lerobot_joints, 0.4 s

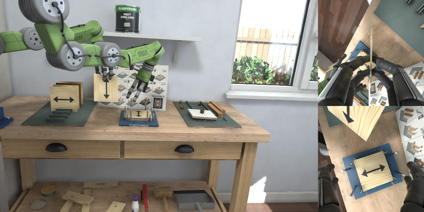R joints 21 24 54 21 70 -133 26, 599 -304 1021, 2 37 -93, 99 10 6, 126, tips 18 -88 137, 18 88 138, -18 88 138, -18 -88 138. L joints -28 33 55 20 65 -127 -41, 558 -149 1099, -9 -32 -94, 48 82 -33, 0, tips 18 6 146, 18 -6 146, -18 -6 146, -18 6 146. Torso joints 810. Base. Camera -593 -786 1323, 92 27 -27, 30 -95 6
{"right_j1.pos": 21.3, "right_j2.pos": 23.6, "right_j3.pos": 54.4, "right_j4.pos": 21.4, "right_j5.pos": 70.3, "right_j6.pos": -132.9, "right_j7.pos": 26.1, "right_grip.pos": 100, "right_thumb_x.pos": 18.4, "right_thumb_y.pos": -88.4, "right_thumb_z.pos": 137.4, "right_index_x.pos": 18.4, "right_index_y.pos": 87.6, "right_index_z.pos": 137.9, "right_middle_x.pos": -18.4, "right_middle_y.pos": 87.8, "right_middle_z.pos": 137.9, "right_ring_x.pos": -18.4, "right_ring_y.pos": -88.0, "right_ring_z.pos": 137.8, "left_j1.pos": -28.1, "left_j2.pos": 32.5, "left_j3.pos": 54.7, "left_j4.pos": 19.9, "left_j5.pos": 64.8, "left_j6.pos": -127.2, "left_j7.pos": -41.3, "left_grip.pos": 0, "left_thumb_x.pos": 18.3, "left_thumb_y.pos": 6.0, "left_thumb_z.pos": 145.8, "left_index_x.pos": 18.4, "left_index_y.pos": -5.9, "left_index_z.pos": 145.8, "left_middle_x.pos": -18.4, "left_middle_y.pos": -5.6, "left_middle_z.pos": 146.0, "left_ring_x.pos": -18.4, "left_ring_y.pos": 6.3, "left_ring_z.pos": 145.6, "t1.pos": 810.3, "forward.pos": 0.0, "left.pos": 0.0, "turn_left.pos": 0.0}

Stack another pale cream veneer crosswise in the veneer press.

{"right_j1.pos": 31.6, "right_j2.pos": 7.4, "right_j3.pos": 69.9, "right_j4.pos": 16.7, "right_j5.pos": 102.9, "right_j6.pos": -133.8, "right_j7.pos": 47.3, "right_grip.pos": 100, "right_thumb_x.pos": 18.4, "right_thumb_y.pos": -88.4, "right_thumb_z.pos": 136.6, "right_index_x.pos": 18.4, "right_index_y.pos": 87.5, "right_index_z.pos": 138.3, "right_middle_x.pos": -18.4, "right_middle_y.pos": 87.8, "right_middle_z.pos": 138.2, "right_ring_x.pos": -18.4, "right_ring_y.pos": -87.3, "right_ring_z.pos": 137.8, "left_j1.pos": -30.0, "left_j2.pos": 46.7, "left_j3.pos": 38.5, "left_j4.pos": 20.6, "left_j5.pos": 63.8, "left_j6.pos": -122.0, "left_j7.pos": -34.9, "left_grip.pos": 0, "left_thumb_x.pos": 18.2, "left_thumb_y.pos": -26.0, "left_thumb_z.pos": 123.2, "left_index_x.pos": 18.4, "left_index_y.pos": 37.5, "left_index_z.pos": 111.2, "left_middle_x.pos": -18.4, "left_middle_y.pos": 37.4, "left_middle_z.pos": 110.5, "left_ring_x.pos": -18.4, "left_ring_y.pos": -34.5, "left_ring_z.pos": 112.9, "t1.pos": 809.8, "forward.pos": 0.2, "left.pos": 0.0, "turn_left.pos": 0.0}
